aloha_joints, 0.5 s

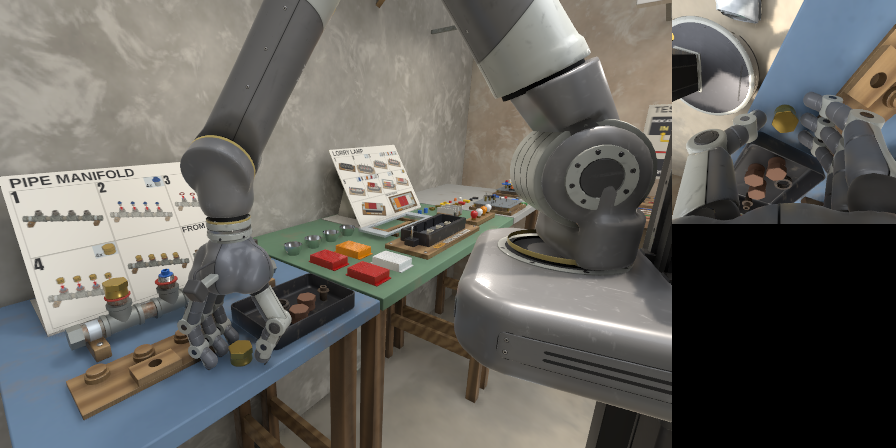R joints -17 26 7 123 -15 35 6, 464 173 876, 0 0 -100, 97 22 0, 47, tips 0 -36 175, 30 34 178, 0 34 178, -30 33 178. Torso joints 758. Base. Camera 119 510 1199, 45 -85 -27, -88 -47 -1
[-0.299, 0.461, 0.119, 2.154, -0.262, 0.616, 0.111, 0.31, 0.000, -0.036, 0.175, 0.030, 0.034, 0.178, 0.000, 0.034, 0.178, -0.030, 0.033, 0.178, 0.758, 0.000, 0.000, 0.000]

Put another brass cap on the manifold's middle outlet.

[-0.299, 0.462, 0.119, 2.154, -0.262, 0.616, 0.112, 0.11, 0.000, -0.030, 0.176, 0.030, 0.020, 0.178, 0.000, 0.026, 0.178, -0.030, 0.020, 0.178, 0.758, 0.000, 0.000, 0.000]
